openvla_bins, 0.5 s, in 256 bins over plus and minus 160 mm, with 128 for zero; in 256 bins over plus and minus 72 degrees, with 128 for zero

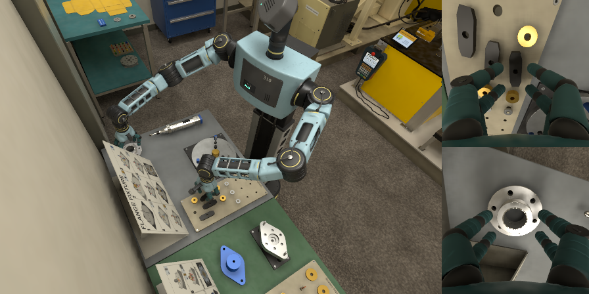R -447 -5 1263, -5 59 81, 69 -56 46, 63, tips 19 -39 131, 19 40 131, -19 40 131, -19 -39 131. L -62 200 1137, -5 59 81, -67 -62 41, 32, tips 19 24 131, 19 -24 131, -19 -24 131, -19 24 131. Base. Camera 1079, 5 -59 -81

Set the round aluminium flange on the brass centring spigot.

126 140 145 128 128 128 143 128 128 128 128 128 128 128 128 128 128 128 128 128 128 128 128 128 128 72 128 128 128 128 128 128 128 128 128 128 128 128 128 128 128
